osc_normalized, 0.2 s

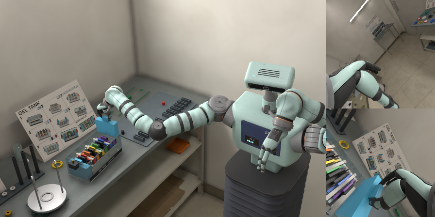R 305 -760 1072, -21 -3 -98, 15 -99 0, 22, tips 13 15 105, 13 62 105, 6 37 53. L 454 187 1352, 0 0 -100, -100 0 0, 81, tips 13 10 103, 18 -89 104, 3 -90 105. Base. Camera 1420 576 2203, -64 -55 -54, -62 78 -4

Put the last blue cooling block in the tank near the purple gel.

[-0.001, 0.002, -0.078, 0.001, 0.001, -0.007, 0.82, 0.000, 0.000, 0.000, 0.000, 0.000, 0.000, 0.000, 0.000, 0.000, 0.000, 0.000, 0.000, 0.000, 0.000, 0.000, -1.00, 0.000, 0.000, 0.000, 0.000, 0.000, 0.000, 0.000, 0.000, 0.000, 0.000, 0.000, 0.000]
